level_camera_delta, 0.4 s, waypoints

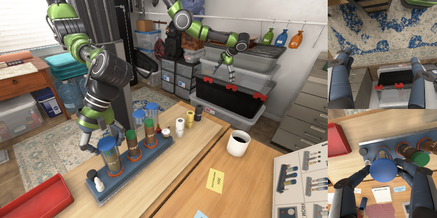R -180 363 308, 1 100 1, 75 -1 66, 47, tips 0 -31 144, 12 33 146, -12 33 146. L 388 413 940, 0 100 0, -55 0 84, 126, tips 0 75 145, 12 -74 147, -12 -74 147. Base. Camera 1383, 0 59 81, 100 1 0

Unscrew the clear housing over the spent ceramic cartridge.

R501499500499392500485t500524493i500477495m500477495 L500500500 B500500500
